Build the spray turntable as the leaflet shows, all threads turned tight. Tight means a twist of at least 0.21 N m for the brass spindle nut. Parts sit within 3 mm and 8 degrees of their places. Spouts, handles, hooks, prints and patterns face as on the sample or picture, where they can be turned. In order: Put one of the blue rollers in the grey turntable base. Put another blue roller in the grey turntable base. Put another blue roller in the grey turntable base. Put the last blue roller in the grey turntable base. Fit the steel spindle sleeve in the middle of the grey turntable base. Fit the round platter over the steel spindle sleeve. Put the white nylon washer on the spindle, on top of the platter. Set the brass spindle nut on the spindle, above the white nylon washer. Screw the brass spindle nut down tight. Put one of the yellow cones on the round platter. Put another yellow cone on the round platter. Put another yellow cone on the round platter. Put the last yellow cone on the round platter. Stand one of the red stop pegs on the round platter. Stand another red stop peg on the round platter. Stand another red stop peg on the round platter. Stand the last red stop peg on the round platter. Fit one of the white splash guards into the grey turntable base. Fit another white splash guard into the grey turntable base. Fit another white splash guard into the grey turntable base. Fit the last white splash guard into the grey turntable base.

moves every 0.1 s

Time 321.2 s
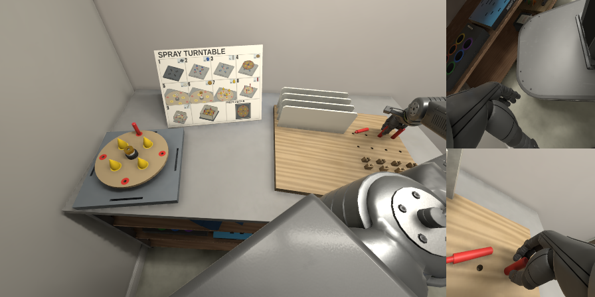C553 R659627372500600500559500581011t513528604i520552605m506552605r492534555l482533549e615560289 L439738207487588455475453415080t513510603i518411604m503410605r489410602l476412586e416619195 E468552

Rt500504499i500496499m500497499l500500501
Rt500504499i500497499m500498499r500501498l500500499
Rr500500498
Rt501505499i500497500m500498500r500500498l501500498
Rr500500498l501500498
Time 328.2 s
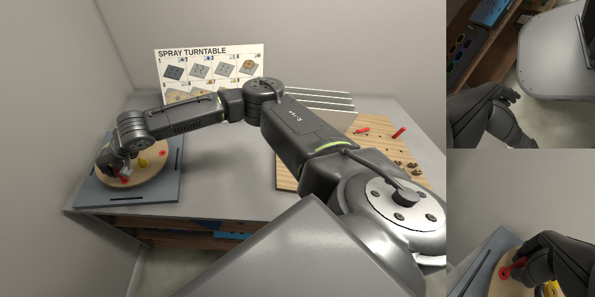C553 R425613312492600500400492504007t513529604i520549605m505549605r492536548l482535544e524567336 L440738207487589455475453415080t513510603i518411604m503410605r489410602l476412586e416618195 E468552

R500508500
R501507500
R502505499
R502503499
hold
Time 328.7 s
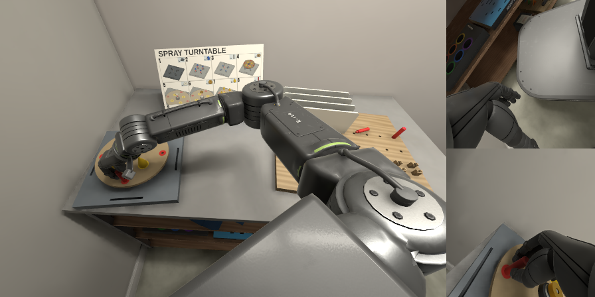C553 R425616312492600500400492504007t513529604i520549605m505549605r492536548l482535544e524569335 L440738207487589455475453415080t513510603i518411604m503410605r489410602l476412586e416618195 E468552

hold
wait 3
R502500500
hold
hold
R502500499
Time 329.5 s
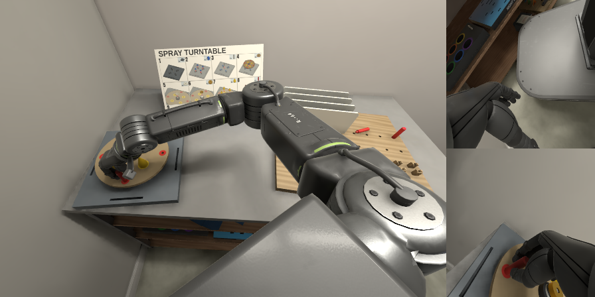C553 R426616312492600500400492504007t513529604i520549605m505549605r492536548l482535544e524569335 L440738207487589455475453415080t513510603i518411604m503410605r489410602l476412586e416618195 E468552

hold
hold
hold
hold
hold
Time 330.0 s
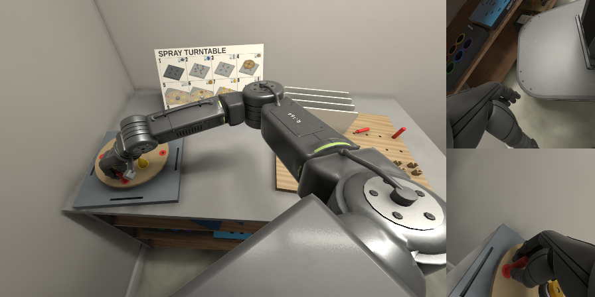C553 R426616312492600500400492504007t513530604i520549605m505549605r492536548l482535544e524569335 L440738207487589455475453415080t513510603i518411604m503410605r489410602l476412586e416618195 E468552

hold
R501499500t501504499i499497499
Rt500499500i500499500m500499500
Ri500501500m500501500
Rt500499500i500502500m500502500
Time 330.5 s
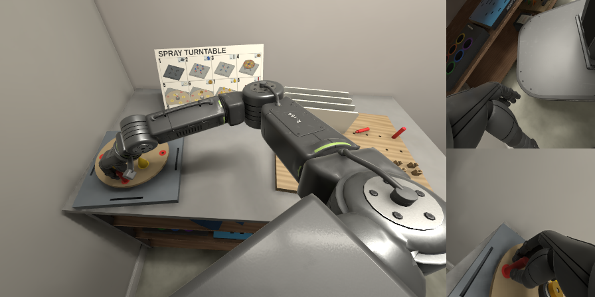C553 R426616312492600500400492504008t513528604i520550606m505549605r492536548l482535544e524569335 L440738207487589455475453415080t513510603i518411604m503410605r489410602l476412586e416618195 E468552

R501498499t500498500i500503500m500503500
R501496499t500497500i500503500m500504500
R501488499t500492500i500508500m500508500r500500501l500500501
R501480499m500507500r500497503l500500502
R501481499r500498504l500498504
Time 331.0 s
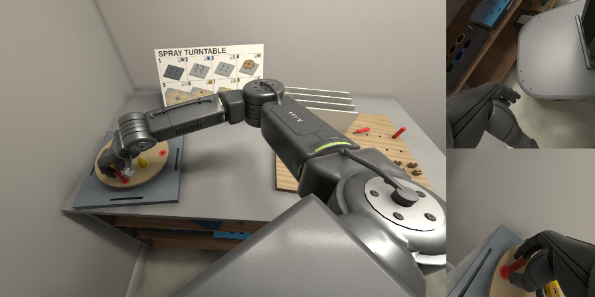C553 R426613312492600500400492504023t513521604i520558606m505557605r492535549l482535545e524568336 L440738207487589455475453415080t513510603i518411604m503410605r489410602l476412586e416618195 E468552

Rr500499502l500499503
Rr500500502
R501498500r500500502l500500501
hold
Rr500500503l501499502
R503494501
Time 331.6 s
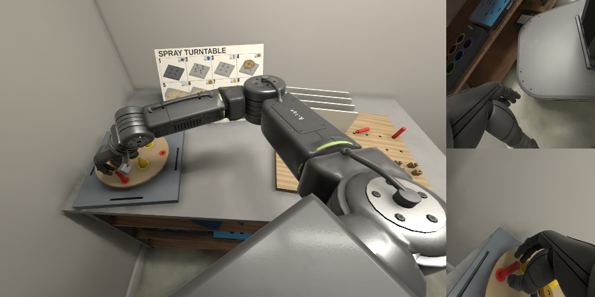C553 R426610312492600500400492504027t512520604i520560606m505559605r492534554l482533549e524566336 L440738207487589455475453415080t513510603i518411604m503410605r489410602l476412586e416618195 E468552

R506485504500501500500
R517479512500504500500e518486506
R532480525500509500500e533486508
R545484535500512500500e547488508
R554489542500515500500e557491506
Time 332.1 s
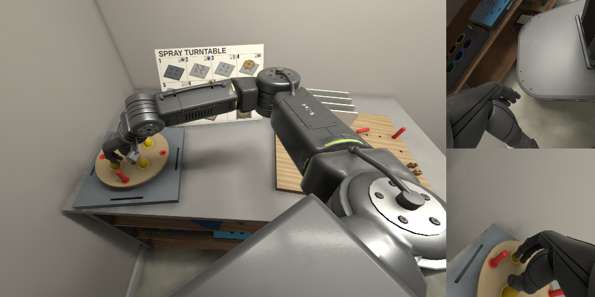C553 R434604319492600500401492511027t512520604i520560606m505559605r492534556l482533550e533562338 L440738207487589455475454415080t513510603i518411604m503410605r489410602l476412586e416618195 E468552

R558492544500516499500
R559494544500516499500
R560495543500516499500
R561496542500517499500
R562497541500517499500
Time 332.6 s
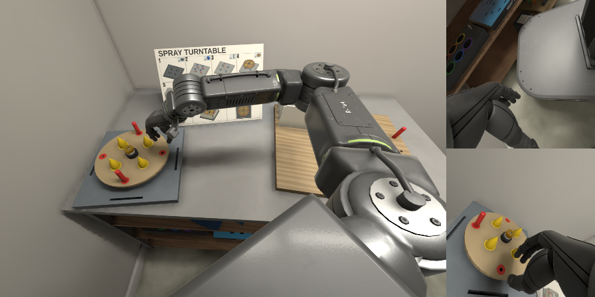C553 R457601337492600502406492533027t512520604i520560606m505559605r492534556l482533550e557560338 L440738207487588455475453415080t513510603i518411604m503410605r489410602l476412586e416618194 E468552

R563496540500518499500e554491484
R563497539500518499500
R563497538499518499500
R564497537499518499500
R565497536500518499500
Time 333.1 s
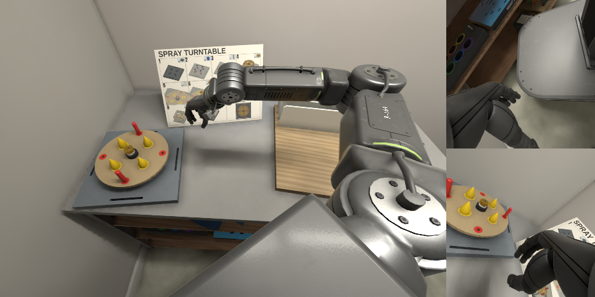C553 R482601354493600503417493556027t512520604i520560606m505559605r492534556l482533550e579557330 L440738207487588455475453415080t513510603i518411604m503410605r489410602l476412586e416619195 E468552

R566497534500518499500
R566498532500519499500
R566498531500519499500
R567498530500519499500
R568498528500519499500
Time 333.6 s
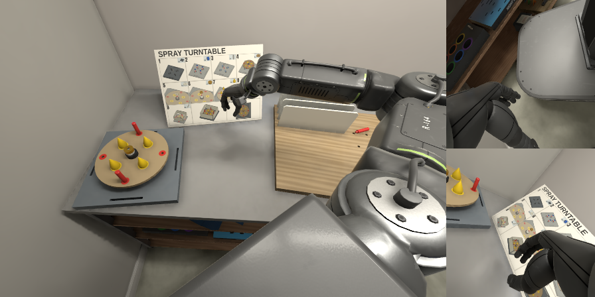C553 R506600367495600504433494574027t512520604i520560606m505559605r492534556l482533550e595555319 L439738207487588455475453415080t513510603i518411604m503410605r489410602l476412586e416619195 E468552

R569498527499520499500
R570498525499520499500
R570498523500520499500
R570498520500521499500
R571498519500521499500
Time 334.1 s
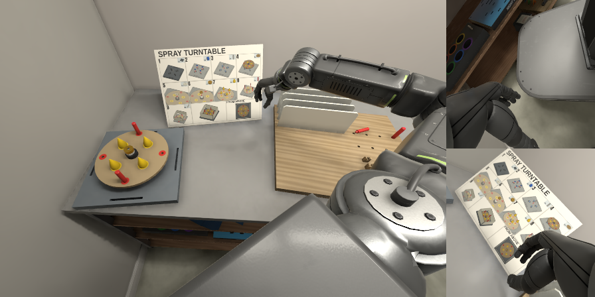C553 R537600380497600504458495591027t512520604i520560606m505559605r492534556l482533550e605553308 L439738207487588455475453415080t513510603i518411604m503410605r489410602l476412586e416619195 E468552

R572498517499521499500e516496477
R572498515499521499500e514498478
R572499512499521499500e512499479
R572499510500522499500e511499480
R573500507500522499500
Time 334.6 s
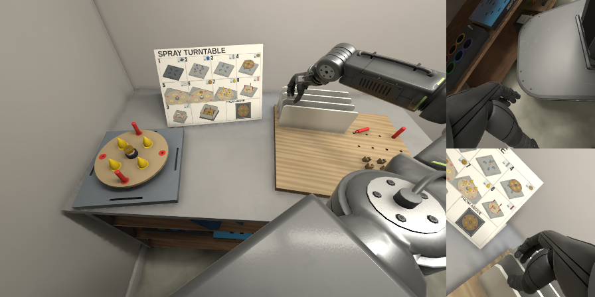C553 R566599387499600503486497599027t512520604i520560606m505559605r492534556l482533550e611551299 L439738207487588455475453415080t513510603i518411604m503410605r489410602l476412586e415618195 E468552

R574499505500522499500
R574500502499522499500
R573500500499522499500
R574501498500522500500
R573501495500522500500
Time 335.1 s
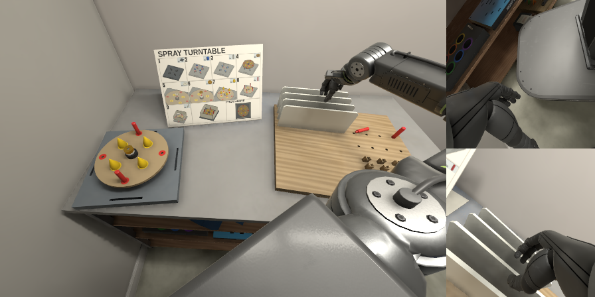C553 R596600389500600502517498598027t512520604i520560606m505559605r492534556l482533550e614550293 L439738207487588455475453415080t513510603i518411604m503410605r489410602l476412586e415618195 E468552

R573502492500522500500e505502490
R573502490499522499500e503502491
R573503487499522499500
R572504485499522499500
R571506483500522500500
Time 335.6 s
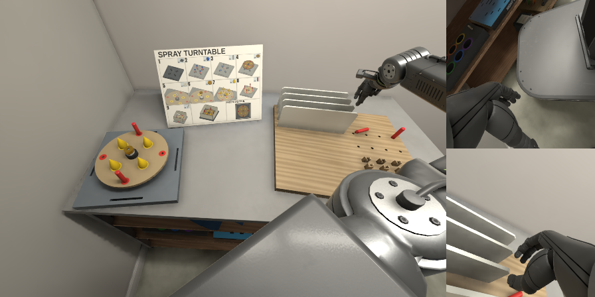C553 R626602386500600501547499588027t512520604i520560606m505559605r492534556l482533550e615551289 L439738207487588455475453415080t513510603i518411604m503410605r489410602l476412586e416619195 E468552

R570507480500522500500
R570508478500522499500
R569510476499522499500
R567514474499521499500
R564520473499520500500
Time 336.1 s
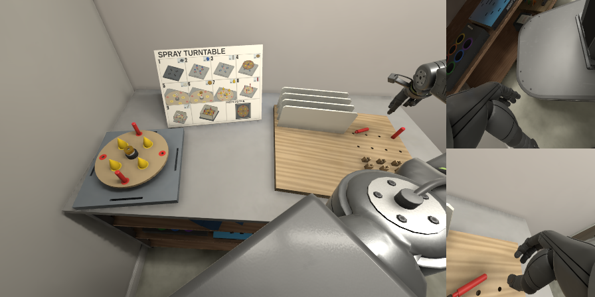C553 R655606378499600500571500570027t512520604i520560606m505559605r492534556l482533550e614551290 L439738207487588455475453415080t513510603i518411604m503410605r489410602l476412586e416619195 E468552

R555524475500517500500
R541527481500513499500
R525523488500508499500
R512514494
R505505497500502499500
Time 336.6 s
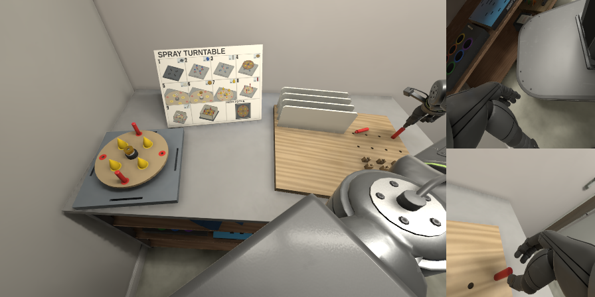C553 R671616371499600500582501557027t512520604i520560606m505559605r492534556l482533550e612554296 L439738207487588455475453415080t513510603i518411604m503410605r489410602l476412586e416619195 E468552

hold
hold
hold
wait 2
R497498499
hold
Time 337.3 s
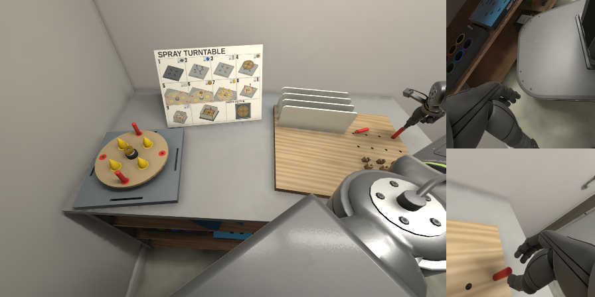C553 R672616371500600500583500556027t512520604i520560606m505559605r492534556l482533550e612554296 L439738207487588455475453415080t513510603i518411604m503410605r489410602l476412586e416619195 E468552

hold
hold
hold
R499507499
R498515499
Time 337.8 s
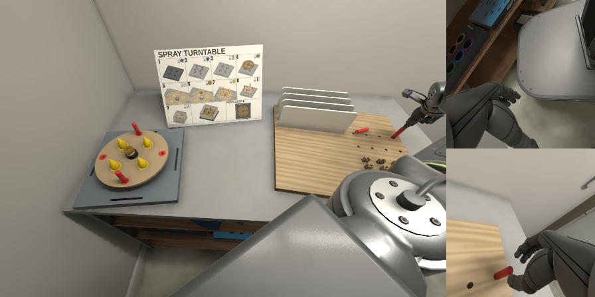C553 R671617371500600500583500556027t512520604i520560606m505559605r492534556l482533550e612554296 L439738207487588455475453415080t513510603i518411604m503410605r489410602l476412586e416619195 E468552

R498521499
R499522499
R499521499
R499518499
R499511499
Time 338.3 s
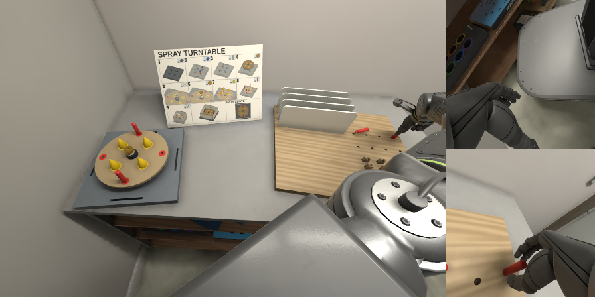C553 R671626371500600500583500556027t512520604i520560606m505559605r492534556l482533550e610557300 L439738207487588455475453415080t513510603i518411604m503410605r489410602l476412586e416619195 E468552

hold
R499501499
hold
hold
hold
Rt500505500i500494500m500495500
